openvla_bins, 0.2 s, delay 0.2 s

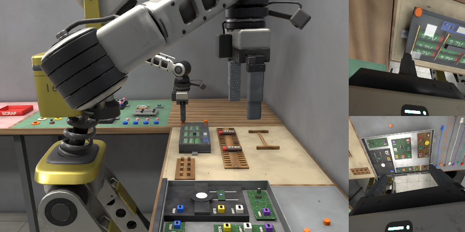R 116 -23 561, 3 96 28, 7 27 -96, 110. L 37 8 1396, 3 96 28, -6 29 -96, 0. Base. Camera 449, -3 -96 -27

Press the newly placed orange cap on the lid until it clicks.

146 142 141 128 132 129 162 127 108 123 127 126 129 0 128 128 128
